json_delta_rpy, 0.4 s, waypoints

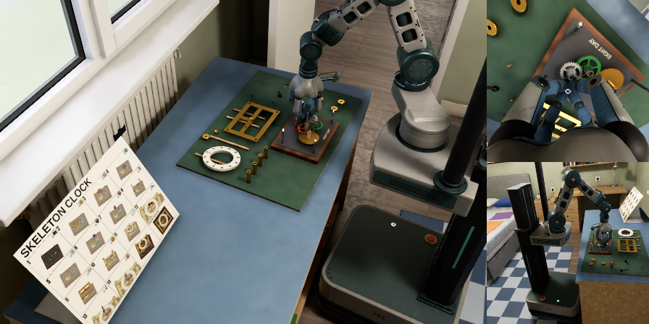R 464 -7 83, 0 0 -100, 12 99 0, 8, tips 0 -13 157, 14 0 157, 0 14 157, -13 0 158. Base. Camera -13 1253 1139, 35 -62 -70, -87 -49 0

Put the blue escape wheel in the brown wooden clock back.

{"arm": {"position": {"x": -0.6, "y": -0.3, "z": -1.5}, "rotation": {"roll": 0.0, "pitch": 0.1, "yaw": 0.0}, "grip": 0.12, "thumb": {"thumb_x": 0.0, "thumb_y": -8.5, "thumb_z": 0.4}, "index": {"index_x": 8.5, "index_y": 0.0, "index_z": 0.6}, "middle": {"middle_x": 0.0, "middle_y": 8.2, "middle_z": 0.5}, "ring": {"ring_x": -9.3, "ring_y": 0.0, "ring_z": 0.1}}, "base": {"forward": 0.1, "left": 0.0, "turn_left": 0.0}}
